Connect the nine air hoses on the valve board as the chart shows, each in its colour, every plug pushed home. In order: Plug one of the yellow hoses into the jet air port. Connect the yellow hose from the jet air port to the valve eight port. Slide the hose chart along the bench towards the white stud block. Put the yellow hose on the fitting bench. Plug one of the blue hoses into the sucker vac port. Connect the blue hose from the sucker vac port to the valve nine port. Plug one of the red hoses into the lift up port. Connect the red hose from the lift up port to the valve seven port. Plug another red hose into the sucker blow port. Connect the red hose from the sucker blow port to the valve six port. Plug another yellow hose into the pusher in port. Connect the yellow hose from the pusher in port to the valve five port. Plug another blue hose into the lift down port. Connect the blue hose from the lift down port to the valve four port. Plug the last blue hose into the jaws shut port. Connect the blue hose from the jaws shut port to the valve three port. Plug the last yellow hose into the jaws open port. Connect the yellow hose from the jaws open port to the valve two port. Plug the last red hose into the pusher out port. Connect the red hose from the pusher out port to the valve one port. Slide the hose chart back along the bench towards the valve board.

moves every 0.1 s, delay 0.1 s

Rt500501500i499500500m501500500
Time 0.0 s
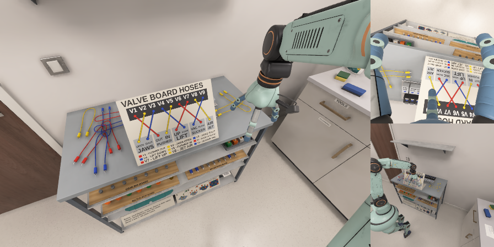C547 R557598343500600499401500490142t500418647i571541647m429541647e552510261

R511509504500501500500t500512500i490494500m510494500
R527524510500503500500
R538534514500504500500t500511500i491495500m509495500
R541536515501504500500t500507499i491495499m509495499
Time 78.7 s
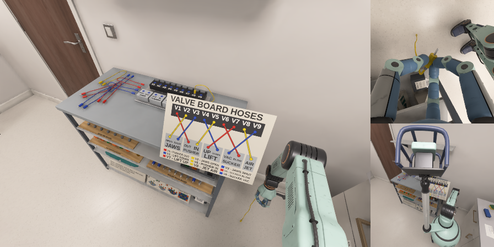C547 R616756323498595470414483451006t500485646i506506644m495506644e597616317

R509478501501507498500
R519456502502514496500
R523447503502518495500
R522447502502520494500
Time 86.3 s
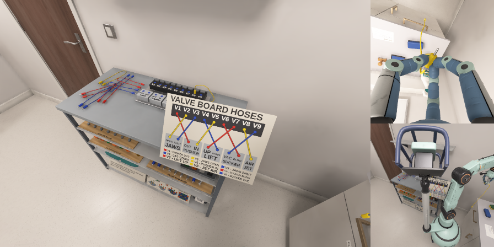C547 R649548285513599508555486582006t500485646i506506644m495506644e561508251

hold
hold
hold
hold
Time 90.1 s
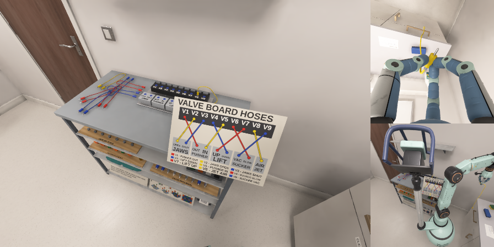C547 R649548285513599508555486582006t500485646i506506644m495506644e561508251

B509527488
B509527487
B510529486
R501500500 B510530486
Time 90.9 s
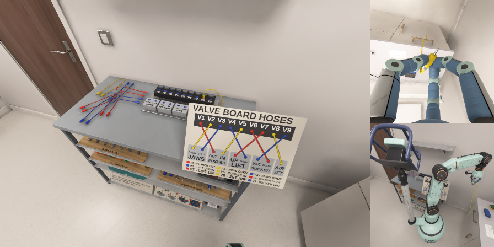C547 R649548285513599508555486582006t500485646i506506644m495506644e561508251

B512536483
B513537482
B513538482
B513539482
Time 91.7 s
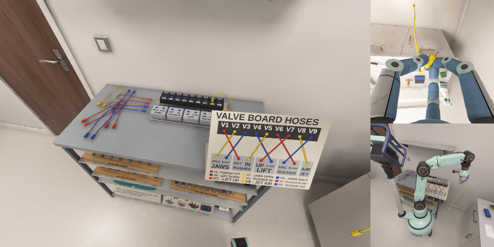C547 R649548285513599508555486582006t500485646i506506644m495506644e561508251

B514541481
B514541481
B514541481
B514541481
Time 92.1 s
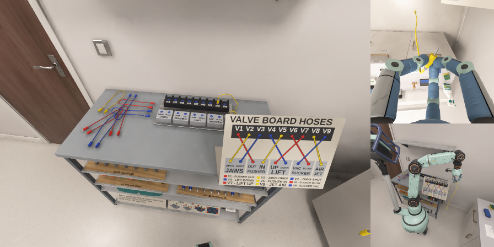C547 R649548285513599508555486582006t500485646i506506644m495506644e561508251

B514540481
B514539481
B514539481
B513539482
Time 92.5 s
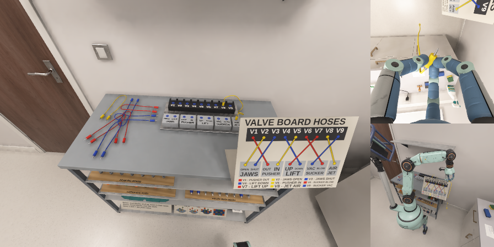C547 R649548285513599508555486582006t500485646i506506644m495506644e561508251

B513539482
B513538482
B513537482
B512536483
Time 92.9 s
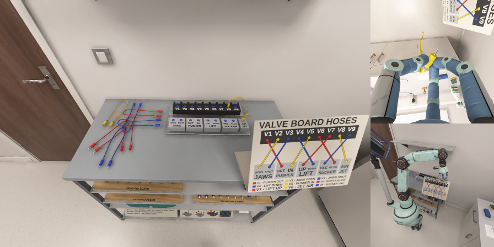C547 R649548285513599508555486582006t500485646i506506644m495506644e561508251

B512535484
B511534485
B511533485
B511531485
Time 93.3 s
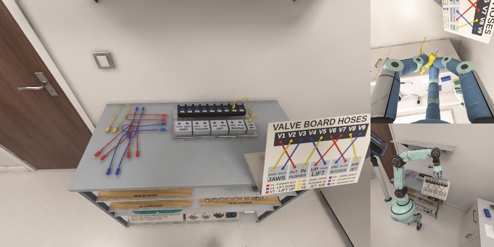C547 R649548285513599508555486582006t500485646i506506644m495506644e561508251

B510529486
B510529486
B509527487
B509526488
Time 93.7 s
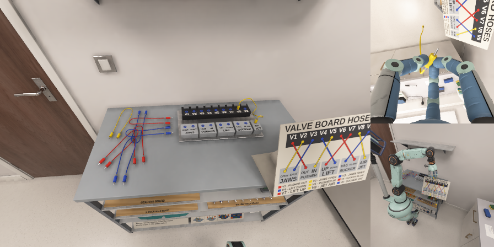C547 R649548285513599508555486582006t500485646i506506644m495506644e561508251

B508524489
B507522490
B507520490
B506519491
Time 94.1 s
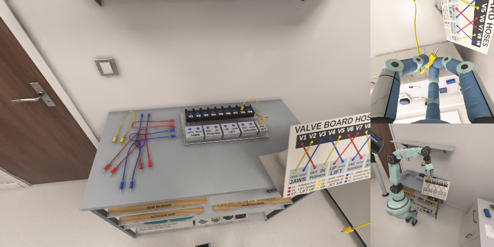C547 R649548285513599508555486582006t500485646i506506644m495506644e561508251

B506517492
B505515493
B504513494
B503511495
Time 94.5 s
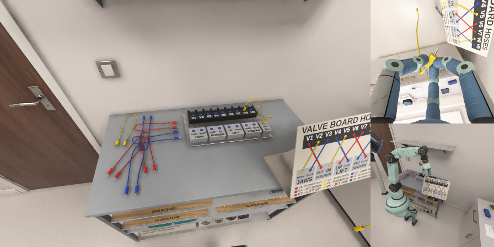C547 R649548285513599508555486582006t500485646i506506644m495506644e562508251

B503508496
B502506497
B502505498
hold
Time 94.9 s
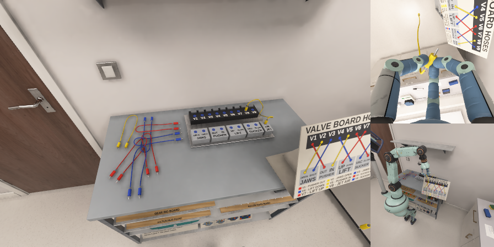C547 R649548285513599508555486582006t500485646i506506644m495506644e561508251

hold
hold
hold
hold
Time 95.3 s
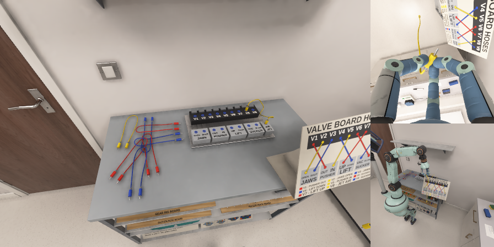C547 R649548285513599508555486582006t500485646i506506644m495506644e561508251

hold
hold
hold
hold
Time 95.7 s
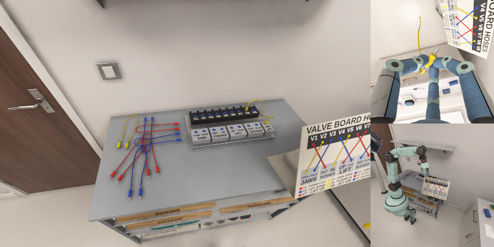C547 R649548285513599508555486582006t500485646i506506644m495506644e561508251

hold
hold
hold
hold
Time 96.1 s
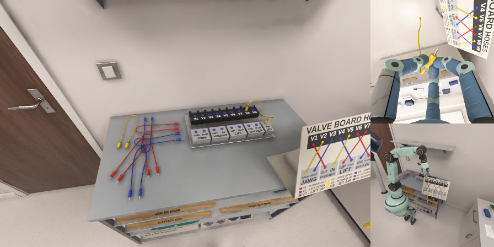C547 R649548285513599508555486582006t500485646i506506644m495506644e561508251

hold
hold
hold
hold
